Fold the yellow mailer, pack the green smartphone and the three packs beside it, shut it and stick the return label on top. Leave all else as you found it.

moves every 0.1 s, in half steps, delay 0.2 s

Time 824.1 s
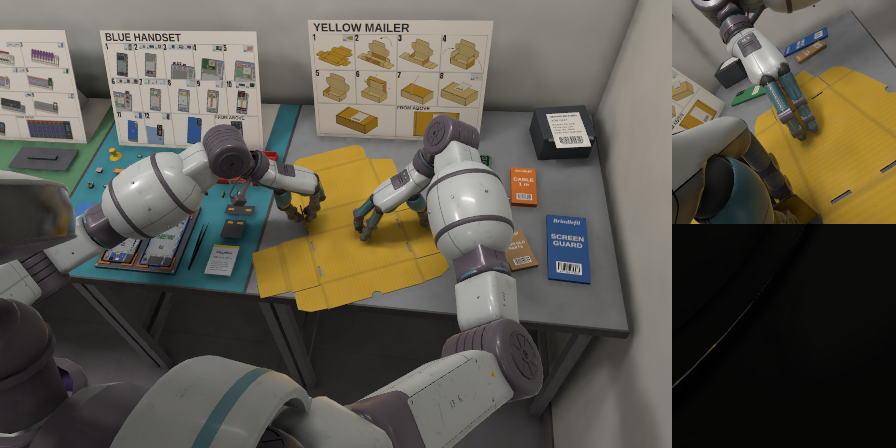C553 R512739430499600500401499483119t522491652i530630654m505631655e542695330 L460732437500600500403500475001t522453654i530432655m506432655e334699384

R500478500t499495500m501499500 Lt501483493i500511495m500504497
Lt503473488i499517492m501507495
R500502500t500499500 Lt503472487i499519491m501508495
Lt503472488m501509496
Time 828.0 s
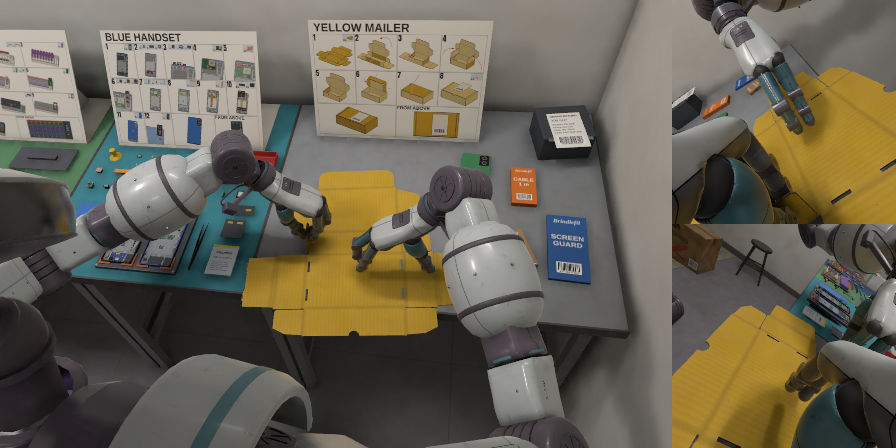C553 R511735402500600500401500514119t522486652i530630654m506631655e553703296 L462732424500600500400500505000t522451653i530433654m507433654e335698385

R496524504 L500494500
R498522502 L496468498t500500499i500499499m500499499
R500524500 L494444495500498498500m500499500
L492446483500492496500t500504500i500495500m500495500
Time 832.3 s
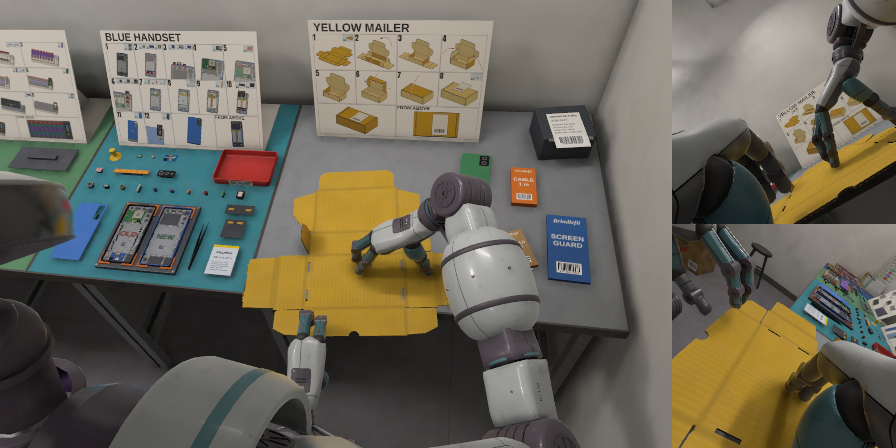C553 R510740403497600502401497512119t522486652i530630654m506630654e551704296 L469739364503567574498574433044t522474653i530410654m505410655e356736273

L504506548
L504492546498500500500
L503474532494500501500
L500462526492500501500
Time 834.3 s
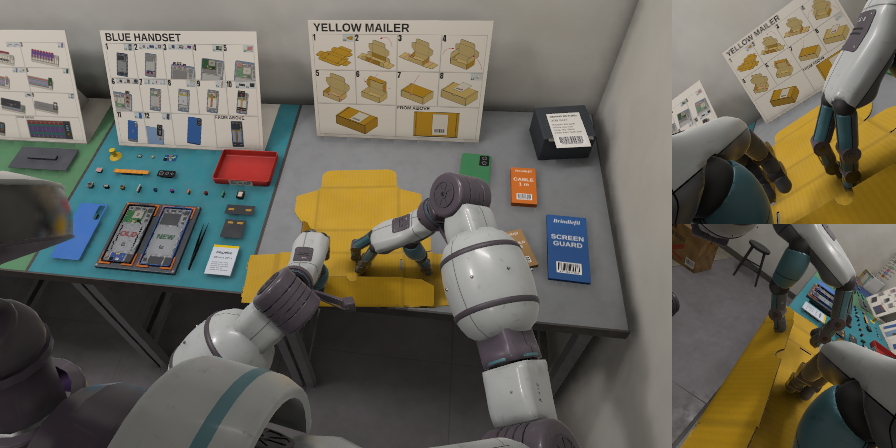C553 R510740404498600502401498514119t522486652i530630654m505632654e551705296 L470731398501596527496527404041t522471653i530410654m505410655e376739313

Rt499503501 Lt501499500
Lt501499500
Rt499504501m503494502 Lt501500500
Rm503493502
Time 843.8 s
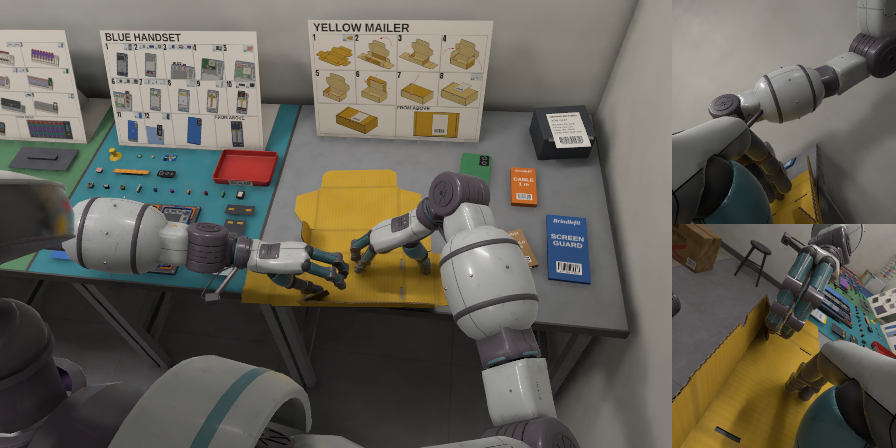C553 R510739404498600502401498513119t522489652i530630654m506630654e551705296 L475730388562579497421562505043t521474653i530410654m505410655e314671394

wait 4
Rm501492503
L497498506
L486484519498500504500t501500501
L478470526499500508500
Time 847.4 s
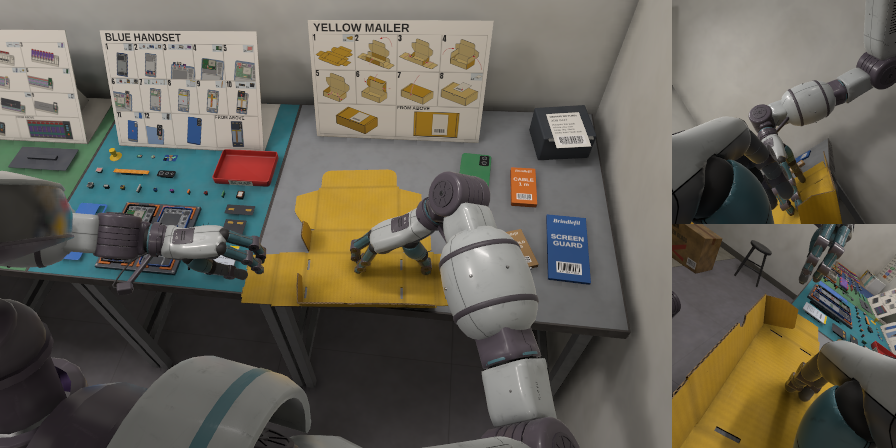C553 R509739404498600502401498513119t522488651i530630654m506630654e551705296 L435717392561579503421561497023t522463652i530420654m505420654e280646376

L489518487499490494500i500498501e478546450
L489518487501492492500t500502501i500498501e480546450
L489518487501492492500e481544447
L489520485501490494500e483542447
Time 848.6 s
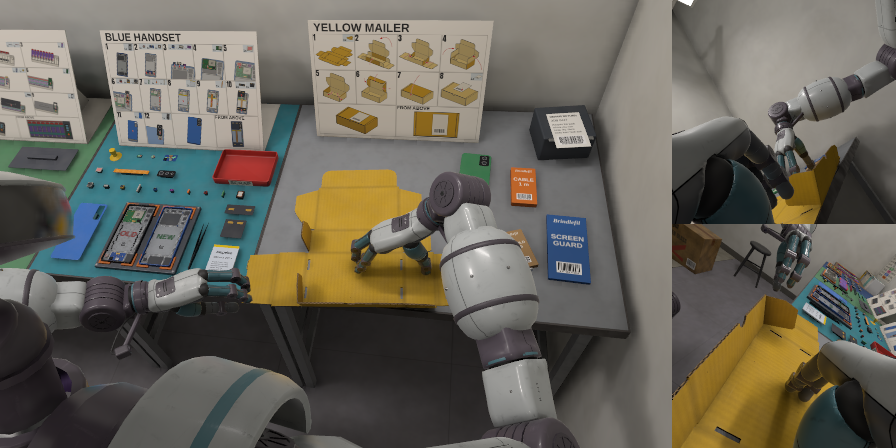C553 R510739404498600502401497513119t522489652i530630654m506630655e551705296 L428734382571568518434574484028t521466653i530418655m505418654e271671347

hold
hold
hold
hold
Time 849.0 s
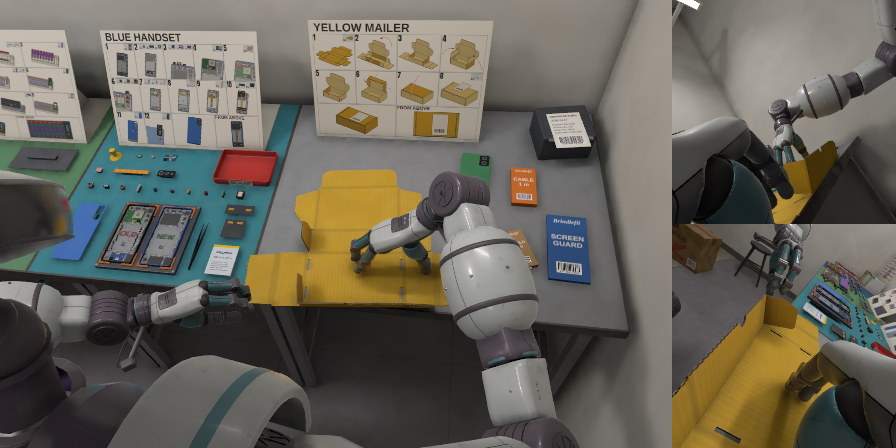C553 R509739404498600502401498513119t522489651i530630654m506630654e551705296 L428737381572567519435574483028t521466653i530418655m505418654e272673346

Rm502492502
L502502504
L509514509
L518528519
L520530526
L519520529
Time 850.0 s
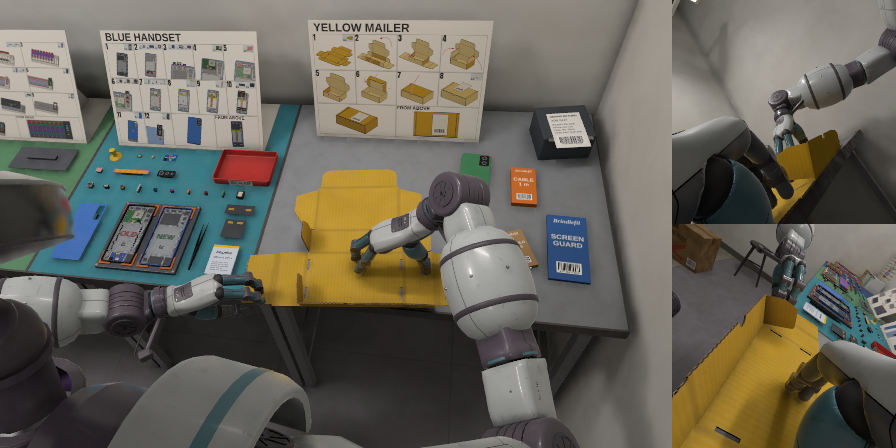C553 R509739404498600502401498513119t522489652i530630654m506630654e551705296 L433742389572567518435574483028t521466653i530418655m505418654e278679352

L503464506500500504500
L507460507499500506500
L513458515497500508500
L518456521497500512500
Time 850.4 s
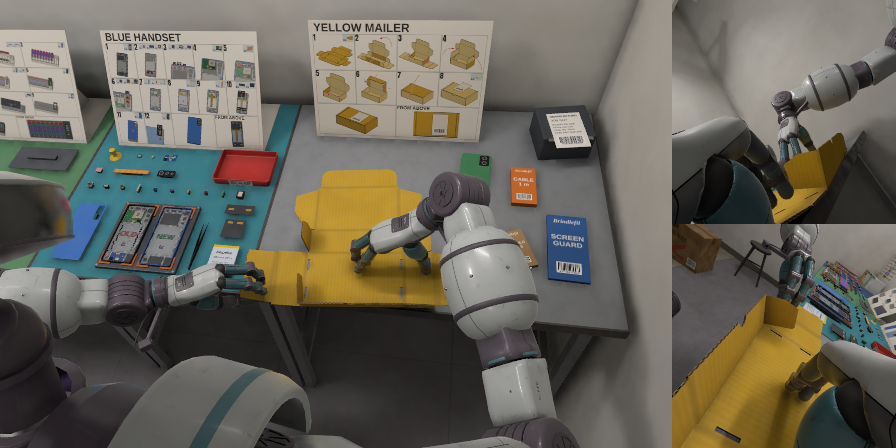C553 R510739404498600502401498513119t522489652i530630654m506630655e551705296 L434735391570569518433573483028t522466653i530418655m505418654e277677352

L524454524496504518500
L526458528496506520500
L526466524497508516500t499499500
L521478516497512512500e517458563
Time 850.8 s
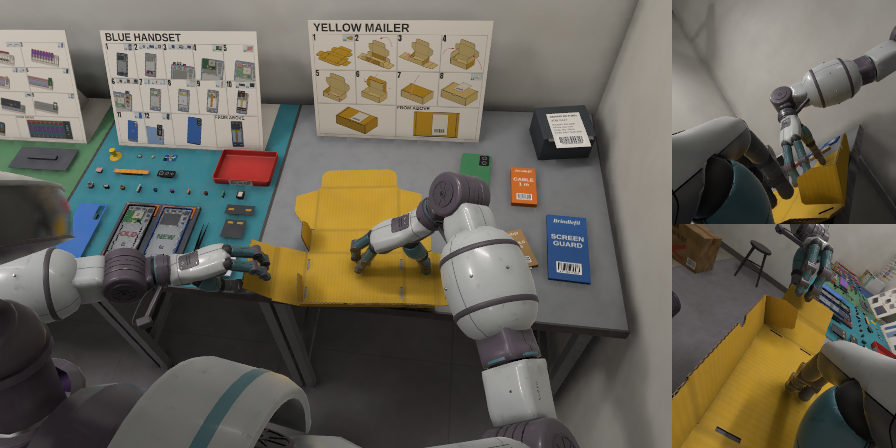C553 R510739404498600502401498513119t522489652i530630654m506630655e551705296 L438726395562577515425563483029t522467653i530418655m505418654e279675356

Rt501502500 L517482515499512510500t499498499e518450565
L515484515499512508500e518446565
Rm501492501 L519486514497512508500t500497499
L521484516497514510500
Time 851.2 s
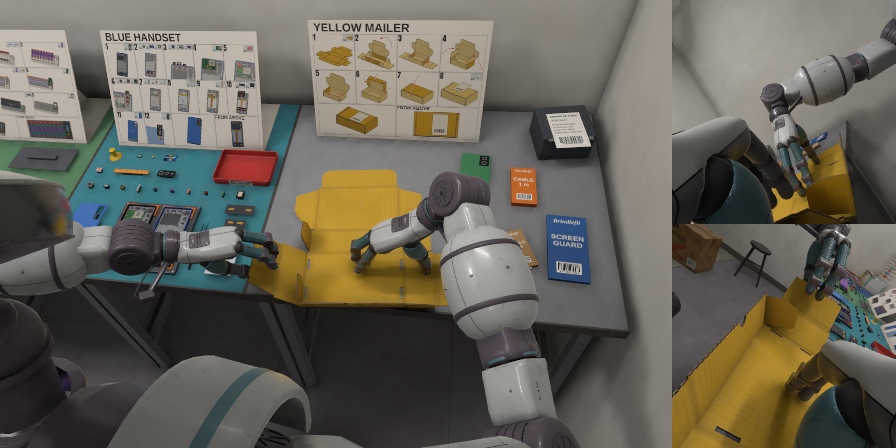C553 R510739404498600502401498513119t522489651i530630654m506631655e551705296 L442722398556582509419557489029t521467653i530418655m505418654e282666370

L523484516499514510500e531458554
L529482516499516508500t500497500
L546476516499518508500
L566470518499516508500
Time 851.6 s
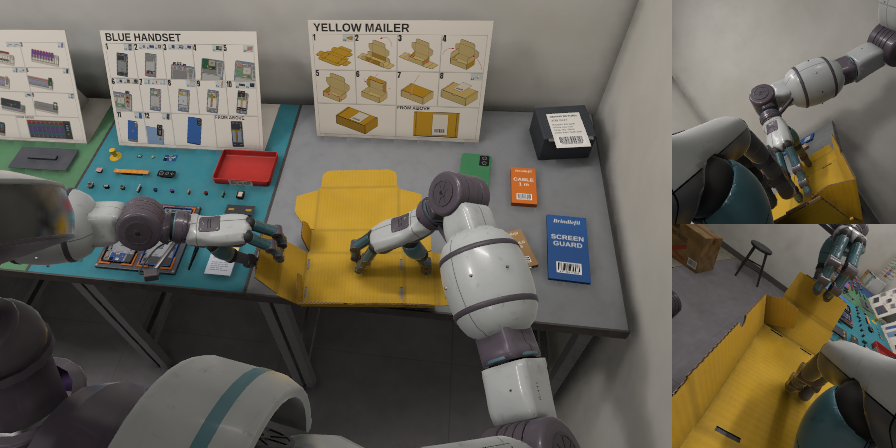C553 R510739404498600502401498513119t522489651i530630654m506630654e551704296 L447718401551586502414551497028t521466653i530418655m505418654e289658381

Rm502492502 L580474515499512508500
L577474509
Rm502492503 L545466506500502502500t500499500
L510456503500502502500e507474515
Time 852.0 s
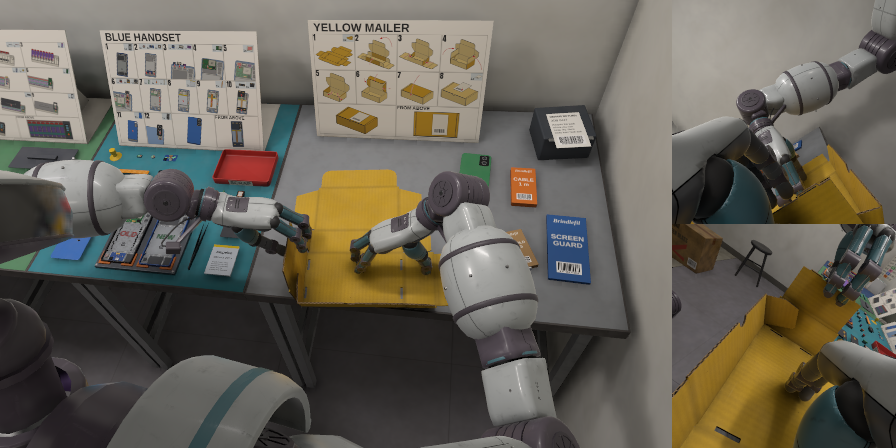C553 R510740404498600502401498513119t522489651i530630654m506631654e551704296 L462712403547588497412547505027t521465653i530418655m505418654e303659393

L498452502500500504500
Rm501492502 L500458502501500506500
Rt500503501 L502478502500500504500t500500499
L502494502t500501500
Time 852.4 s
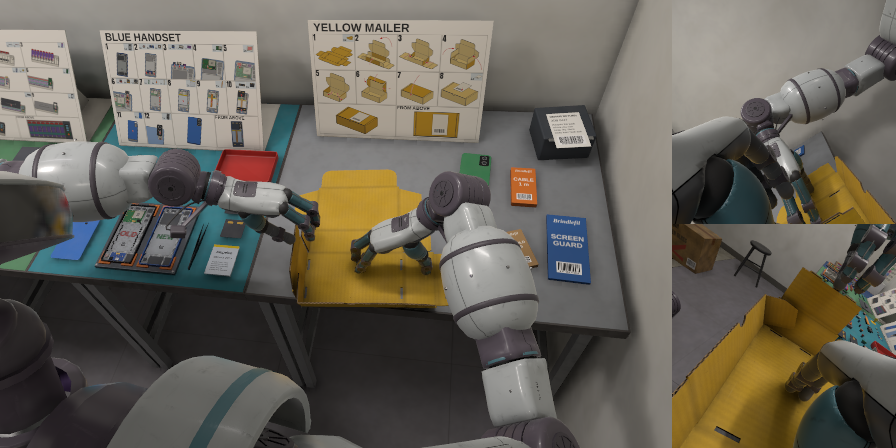C553 R510739404498600502401498513119t522489651i530630654m506630655e551705296 L462702403544590497411544506027t521465653i530418655m505418654e304653396

hold
hold
Lt500501500
hold
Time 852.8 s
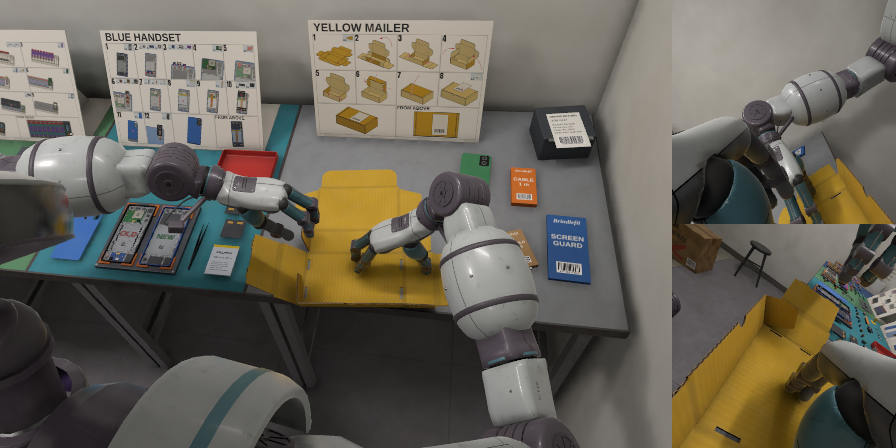C553 R510739404498600502401498513119t522489651i530630654m506630655e551705296 L463701403544590497410544506028t521466653i530418655m505418654e304652396

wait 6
R514488495t500512504i500498501m500495501 L510508501504498506500t500502500i500498500m500498500
R524454494t500514503i500495501m500494500 L520514502507498509500t500506500i500494500m500494500
R528430498500502498500t499513501i500492501m499494499 L526514500509498511500t500508500i500491500m500491500
R527432492500506502500t499508499i500491500m500493499 L522516500509496511500e530502518
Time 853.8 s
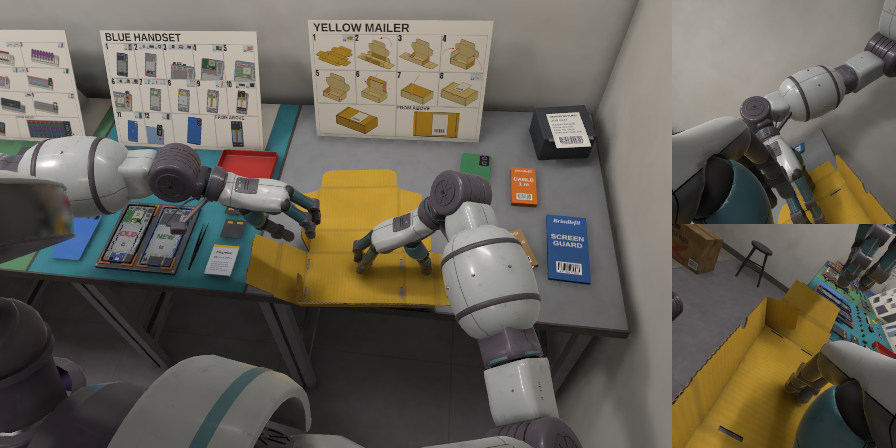C553 R512735403499600501401499513107t522498654i530627654m506625655e553703296 L465703403541591500409541506033t521469653i530416655m505415654e307653398

R522448480503514508500t500506499i500490500m500491500 L520518500509496511500
R520466472505522512500t500507500i500490500m500490500 L522520500509496513500
R519480466507528515500t500509500i500490500m500489500 L528530500510494517500
R519484464508530517500t500511500i500490500m500489500 L532538501512494521500
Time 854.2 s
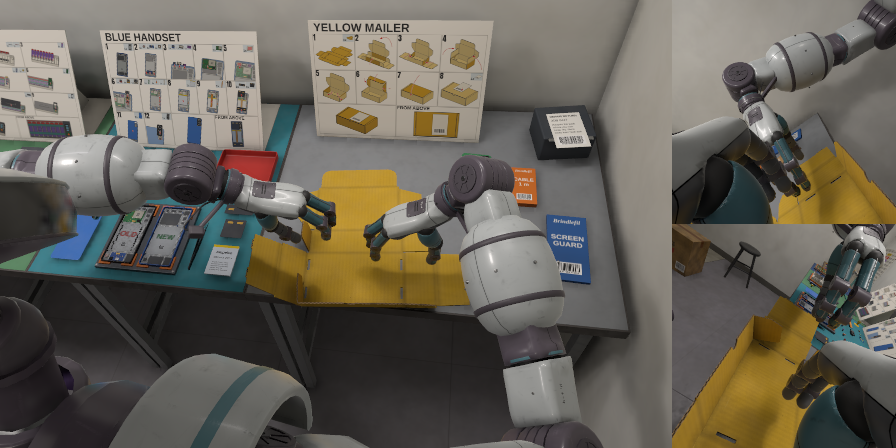C553 R517723399495600504403494523086t522508653i530614655m506615655e558700290 L469707404532594507405532506046t521475653i530409655m505408654e314654401

R519486464510530519500t500509500i500489500m500489500 L532550503510494525500
R519486464510532519500t500508500i500489500m500489500 L528560504510494527500
R519488462508532517500t500508500i500489500m500489500 L520570500508494525500e566520518
R517486462508530517500t500501500i500494500m500494500 L514574499504496522500
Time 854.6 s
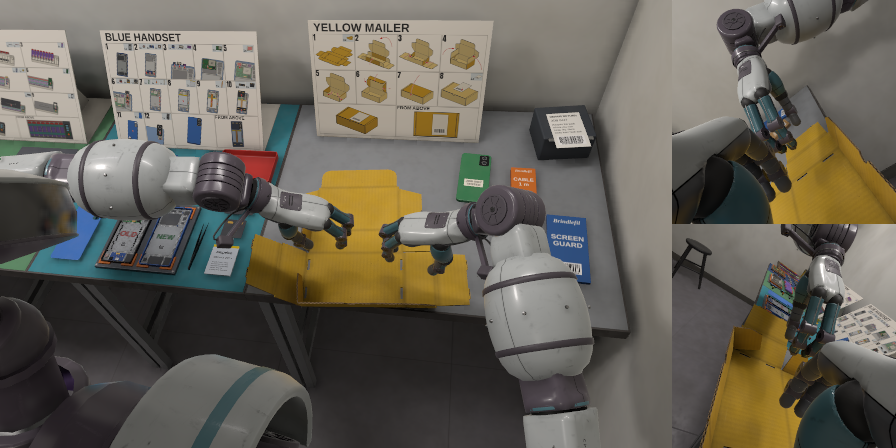C553 R520719392483598513412479544060t521520654i530600655m506601655e559702271 L475717405514598515401514503046t521475653i530409655m505408654e328660406

R517486462510530517500t501510498i500492499m500496499 L506572499501498516500
R517488462510532517500t500499500i500498500m500499500 L502566498501498510500
R513490465510532517500t500501500i500497500m500496500 L500552496501500506500
R509494465511530515500t500507499i500494499 L500540498
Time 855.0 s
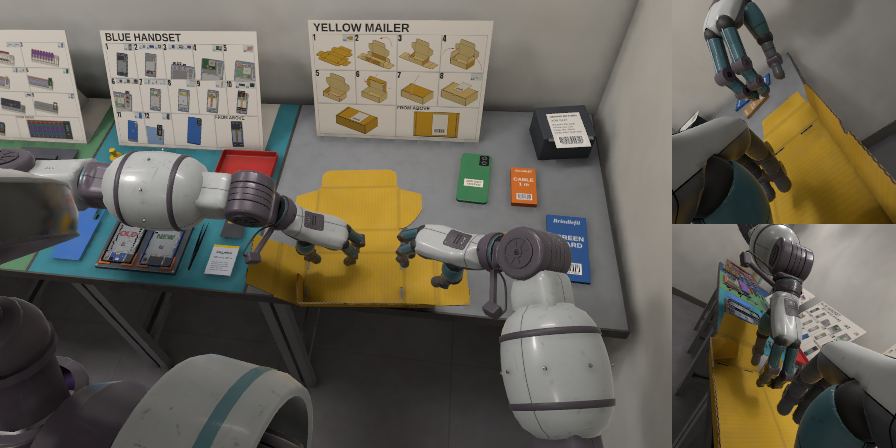C553 R524715385475594524428466561045t522527653i530591654m506594654e555704251 L476733405502599517400501501046t521475653i530409655m505408654e337665407

R503504470513530513500t501522495i500485497m500492498 L500532500
R498514472515532511500t500501500i500499500m500499500 L500530500
R492520475515532509500t499491501i500506501 L498522500502498502500
R490524477515532507500
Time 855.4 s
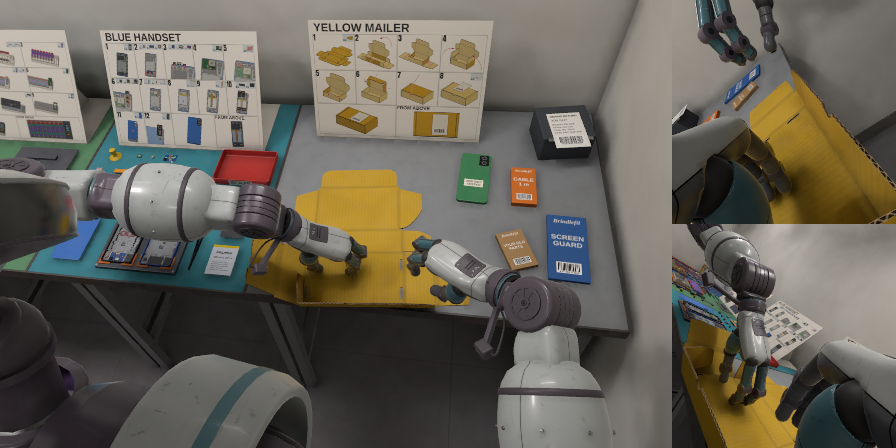C553 R525715379473588539448452571025t522539651i530581653m506587653e542710234 L477739405502599517400502501045t521475653i530410654m505408654e338668406

R488526479517532507500t500494501 L496520502500500504500t501501500
R488526479517532507500 Li501498501
R488524479517532507500 Li501497501
R488524481517532507500
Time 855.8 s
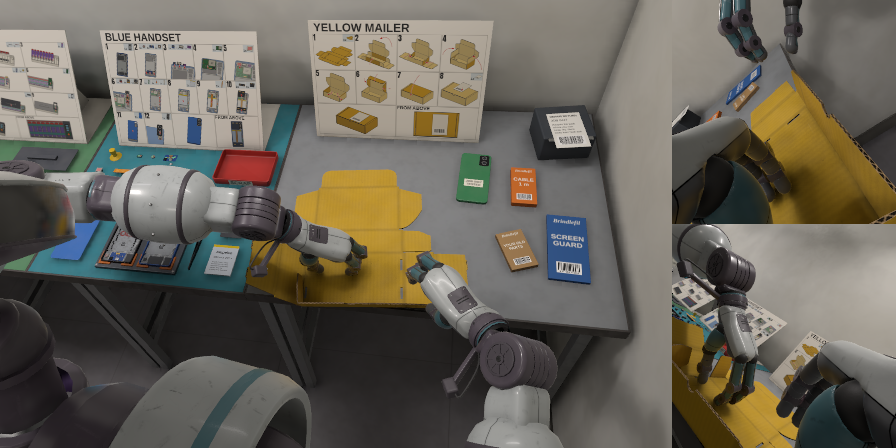C553 R522719374480581555469441575044t521526653i530590654m506590654e520717219 L477739405502598517400502501045t520475653i529410654m505408654e338668406

R489526485514530505500 Lt502501501
R487532491512526505500e390520477 Li501496501
R486540503508518503500e415516495 Li501496502e506498501
R487544515504510502500e450514506
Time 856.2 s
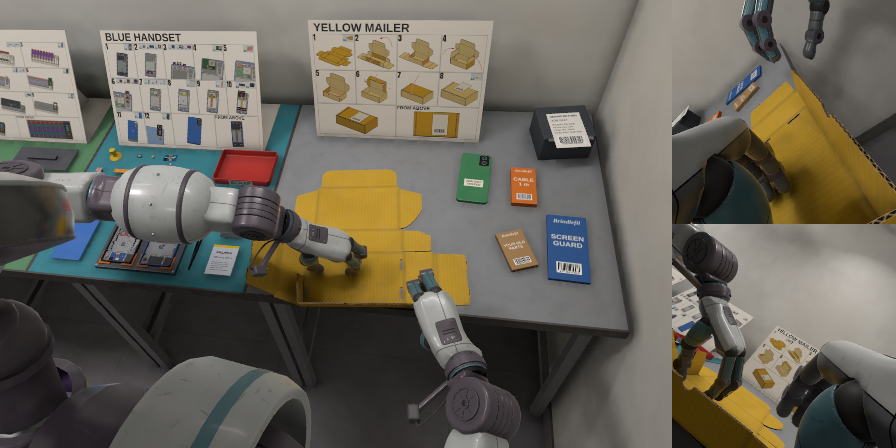C553 R520725370490573567488432572044t521526653i530590654m506590654e495722211 L477738405502598518400502501045t521474653i530410654m505408654e338668406

R493528515e479508508
R499512506
Li501495501
Lt501501500
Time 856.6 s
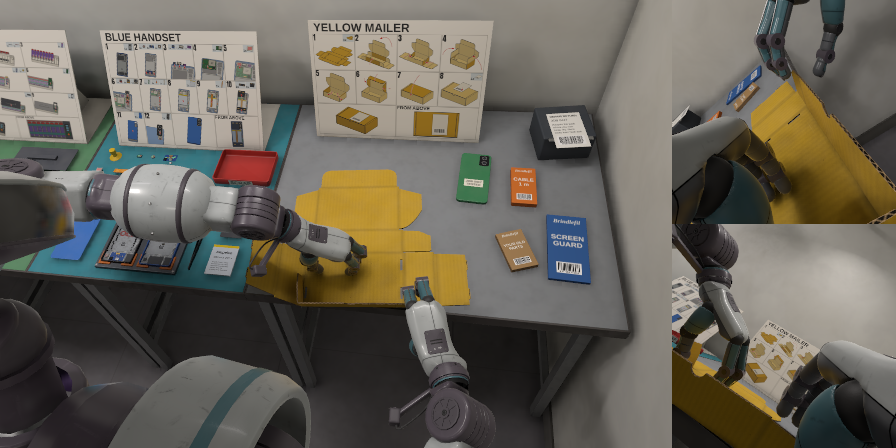C553 R518731372492572569492430571044t521526653i530590654m506590654e488724212 L477738405502598517400502501045t522475654i530411655m505408654e338668406

Li501494501
hold
R504500504
R504500506 Li501494501
Lt501502500i501493501
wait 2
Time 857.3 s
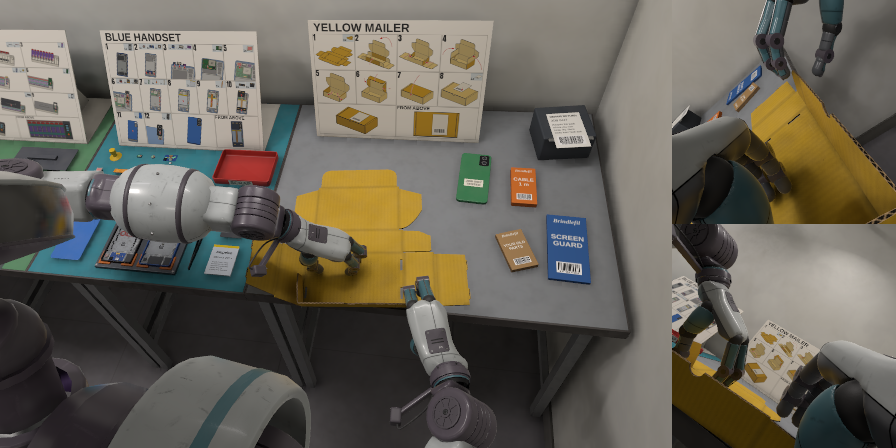C553 R519731373492572569492431571044t521526653i530590654m506590654e488724213 L477738405502598517400502501046t522475653i530410655m505408654e337668406

R515510517
R529520534500498500500
R530518544496490500500 Li501493500
R524508546494482499500
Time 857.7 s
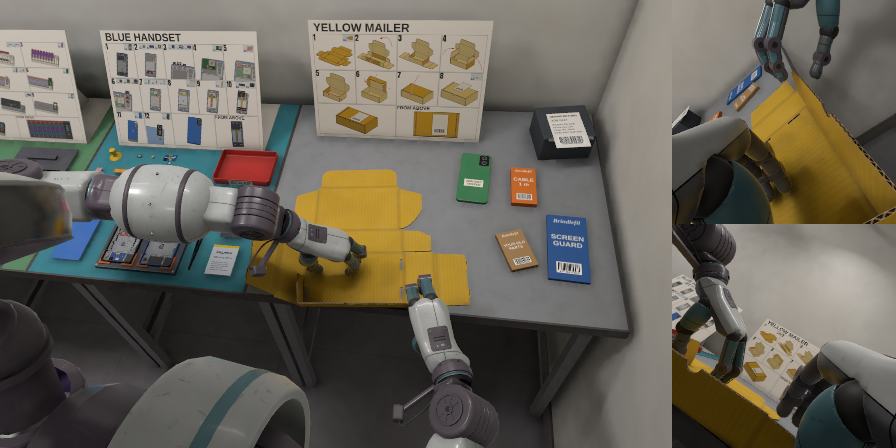C553 R522732376492572569491430571044t521526653i530590654m506590654e492725216 L476738405502598518400502501046t522475653i530409655m505408654e337668406

R516496545492474497500e591498554
R508492542492468499500 Li501493501
R499490536492464499500 Lt500498500i500498501
R495492531492462499500 Lt500493499i500502500m500502499
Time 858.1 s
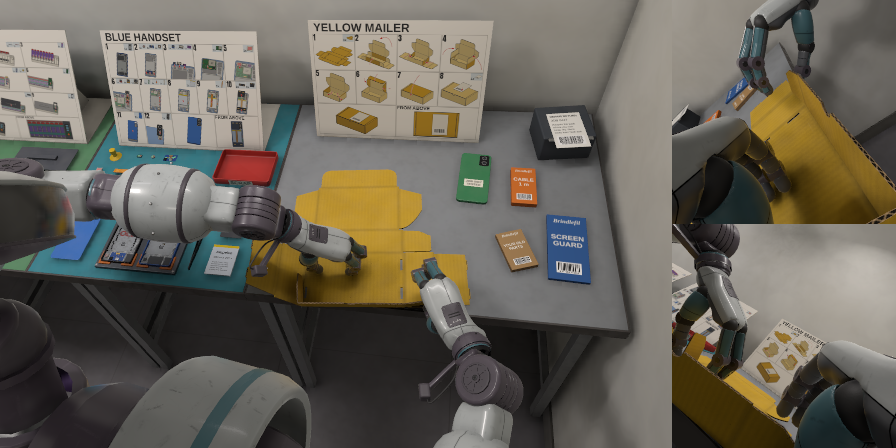C553 R525732385481575563477434572044t522525653i530590654m506590654e511725227 L477739405501598518400501501046t522475653i530409654m505408654e338668406

R492492525494462499500 Lt500489498i500505500m500503499
R488494523496462498500
R486496519498462500500t499502500 Lt501494499m500502500
R485496515500462500500 Lt500509502i500497501m500498501
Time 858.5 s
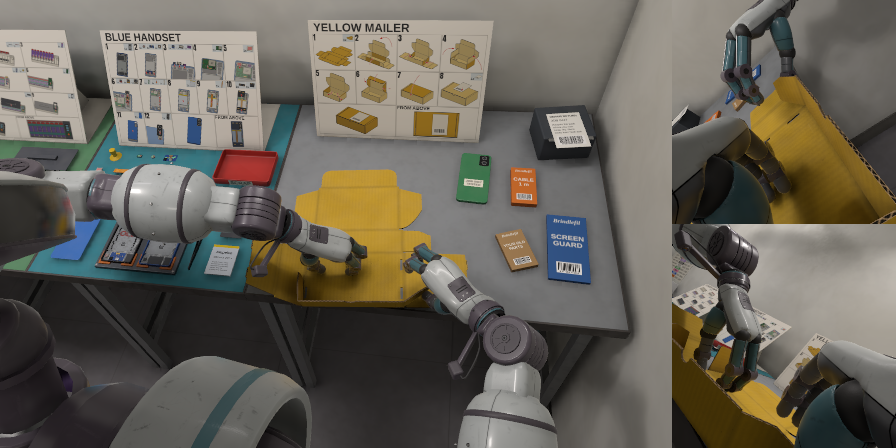C553 R522731390466579552456438565045t522525653i530590654m506590654e528722240 L477739405502598518400502501035t522467652i529411653m505411653e338668406

R483496513500462500500
R483496513498462500500 Li501496502
R483498513498462500500 L496520502t500509501
R481498512498462502500t500503499 Lt500509501i501496502
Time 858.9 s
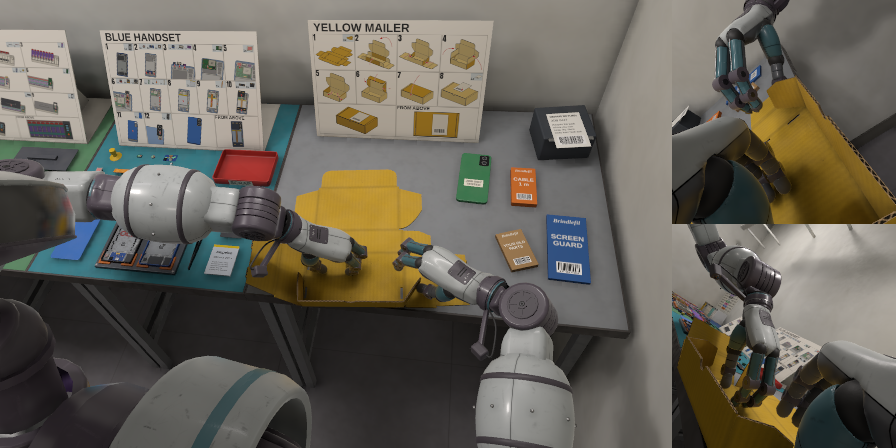C553 R518729392453579540440438551045t521525654i530590654m506590654e537719253 L477739405502598518400502501039t521470653i529411654m505409654e338668406

R477500508498462502500 Lt500507500
R476500506500460500500 Li501494501
R474500506500460500500 Lt500503500i501494501
R472500504498462500500t501501500 Lt501501501
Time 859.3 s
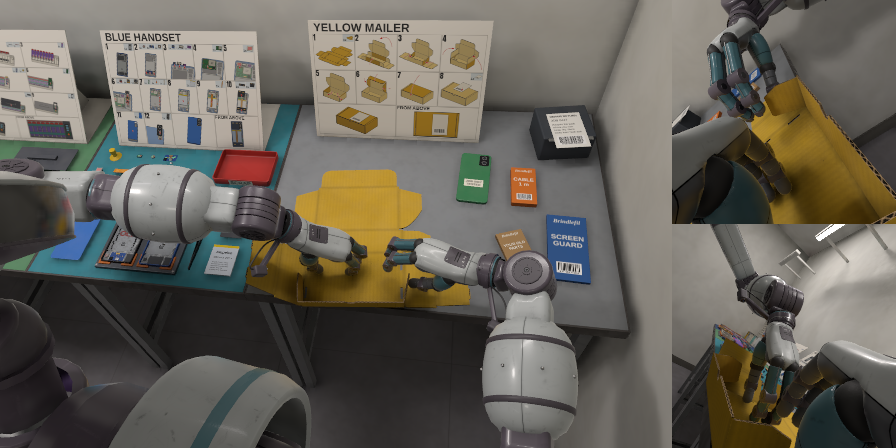C553 R513729393444579526428438531043t521527653i530590654m506590654e542717268 L477738405502598518400502501048t521478653i529411654m505409654e338668406

R468502499498464500500 Li501494501
R465504493498466500500 Lt501500500
R463508489498474500500t501500500 Lt501500500i501493501
R464510483498482500500 Lt501499500
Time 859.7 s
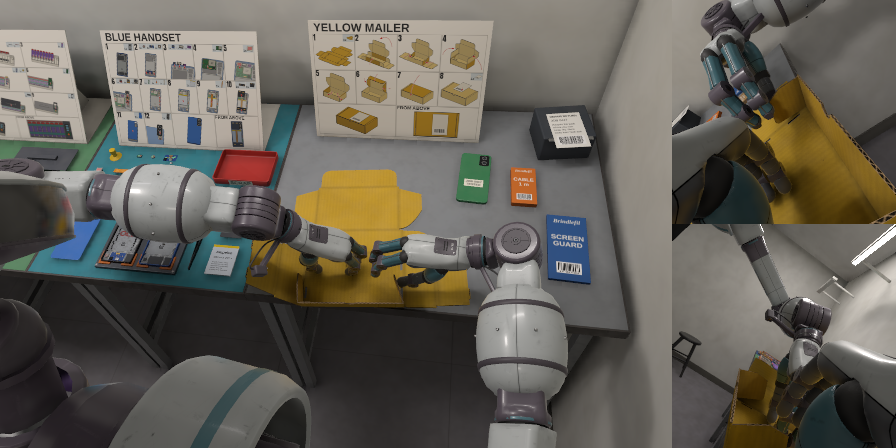C553 R506729391439579509422438511043t521527653i530590654m506590654e543715280 L477738405502598518400501501048t521478653i530410654m505409654e338668406

R468510479
R474508480 Lt501498501i502493502
R487506487t501500501
R496504496 Lt501498500
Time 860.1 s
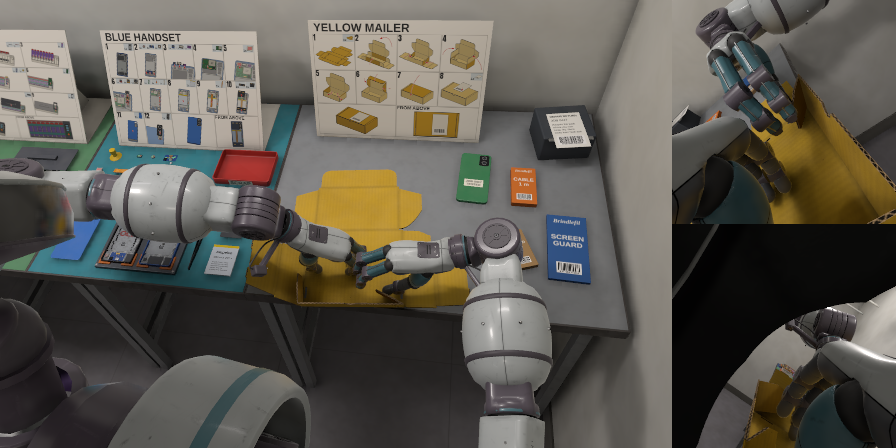C553 R499731387439579504421439505043t521526653i530590654m506590654e542716280 L477738405502598518400502501048t521477653i530410654m505409654e338668406

Li501493501
Li501492501
Rt501500500 Lt500498499
Lt500497499
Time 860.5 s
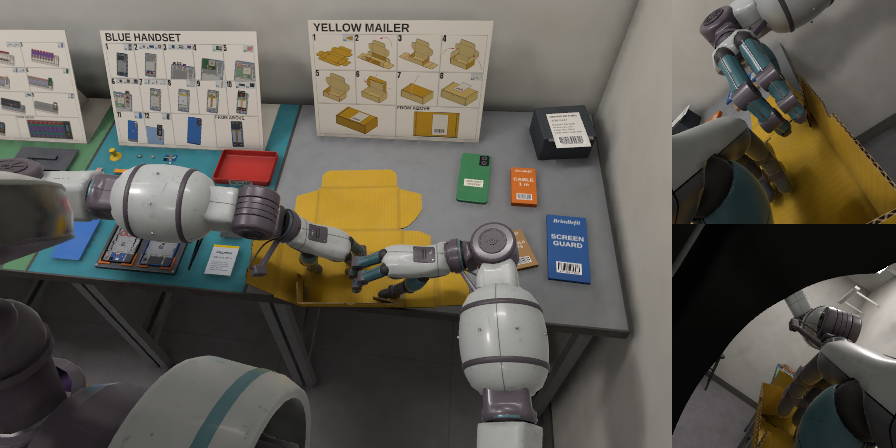C553 R498731386439579504421438505043t521526654i530590654m506590654e541717279 L477738405502598517400502501046t522476653i530410655m505409654e338668406

hold
R504500504500500500500
R517486513500500498500 Li501491501
R530470520499500494500
R529460516499502486500 Lt500500501
R521456506498504480500 Lt500501501
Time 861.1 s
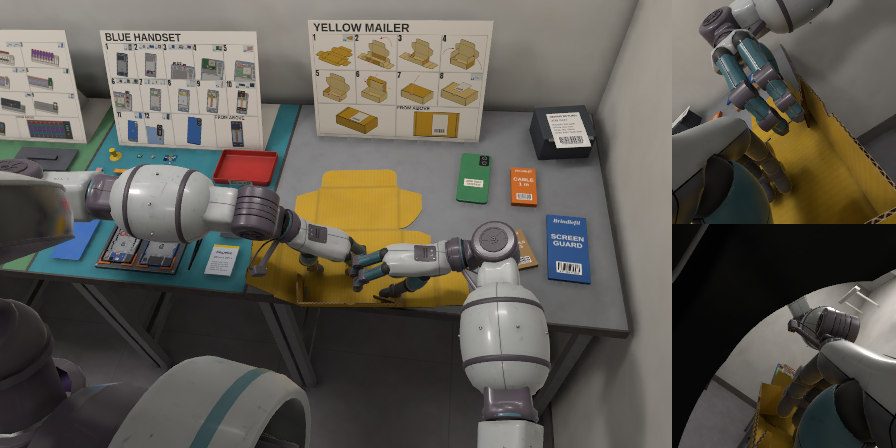C553 R501728388440580504421439505043t522526654i530590654m506590654e543715281 L477738405502598517400502501044t522474653i530410654m505409654e337668406

R514448497498504474500t500500499
R509450491498504474500
R507468493499502484500t499500500 Lt500502500i501491501
Li501490502
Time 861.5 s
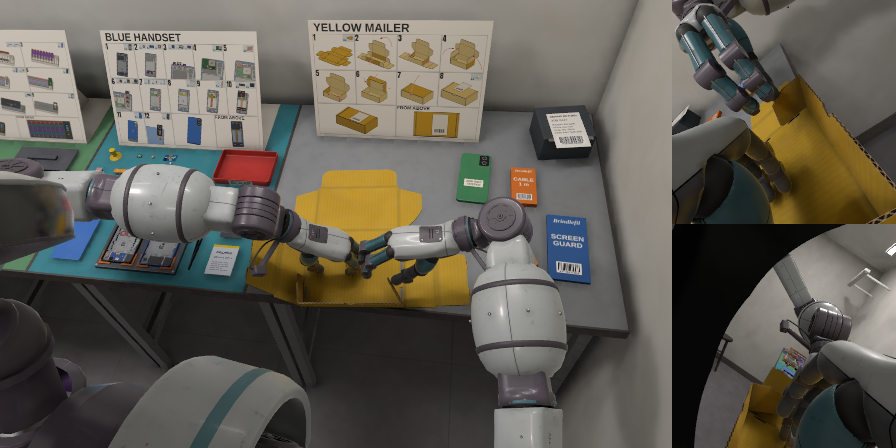C553 R505718388454589504412454508043t522526653i530590654m506590654e551708281 L477738405502598518400502501044t522474653i530409654m505409654e338668406

Lt500503500
hold
hold
hold
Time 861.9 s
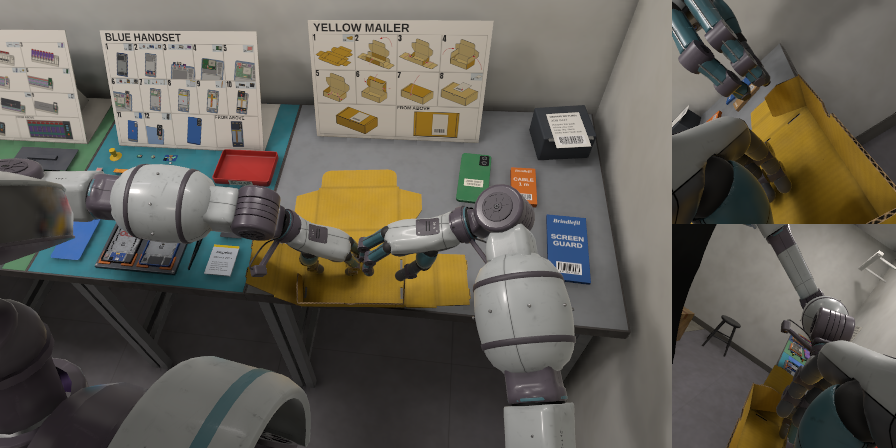C553 R506715387458591504410458509044t521526653i530590654m506590654e552707281 L477738405502598517400502501045t521475653i530410655m505409654e337668406

R497498506501504514500
R493496507502506528500
R492498495503504530500 Li501489501
R494502478504504526500
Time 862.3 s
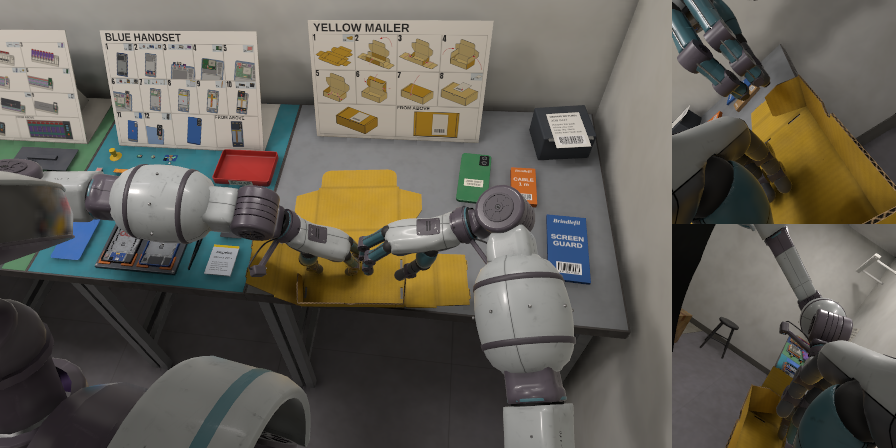C553 R505715388452587505413451510043t521526653i530590654m506590654e550710280 L477738405502598517400502501046t521475653i530410655m505409654e337668406

R494506456504506522500
R499514438501506516500
R501526442501504510500
R500536456501502508500 Li501489501
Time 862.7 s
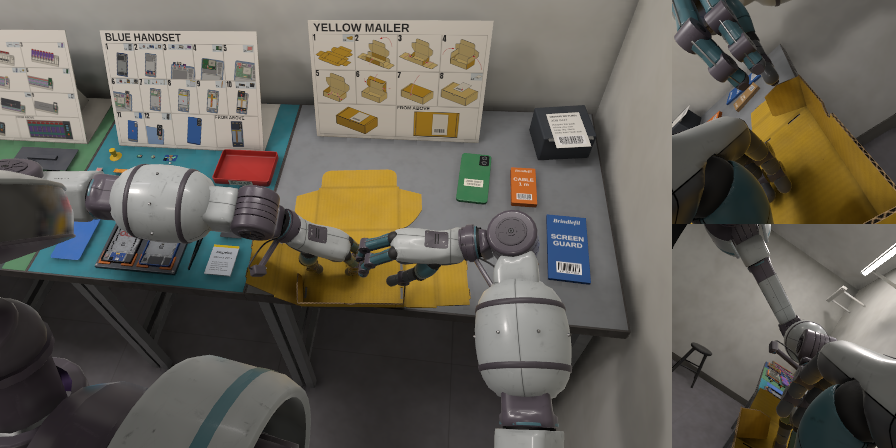C553 R502714381437577510424436511043t521526653i530590654m506590654e545714268 L477738405502598517400502501046t521475653i530409655m505409654e337668406

R500548476
R501554492
R503536508
R502512520
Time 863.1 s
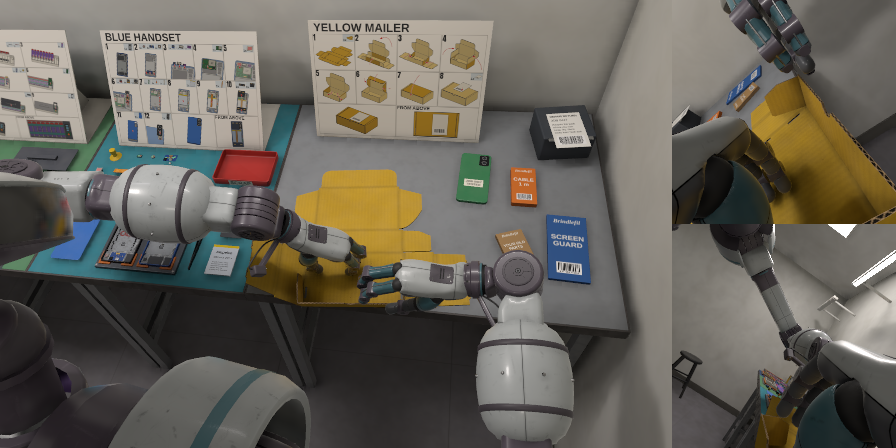C553 R502723372434574512427433512043t521526653i530590654m506590654e541717259 L476738405502598518400502501046t521475653i530409654m505409654e337668406

R502500526 Li501489502
R504502526 Lt500501501
R504502524 Li501488502
R502500524
